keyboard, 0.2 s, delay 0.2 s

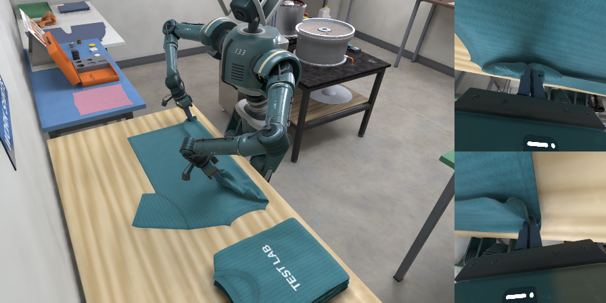R -166 920 1456, 37 93 -7, -48 25 84, 2. L -18 881 978, 45 85 26, -49 -1 87, 4. Base. Camera 1751, 1 61 79, 100 -2 0

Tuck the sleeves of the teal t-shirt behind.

R> x2 L> a1 f12 w1 j1 x4
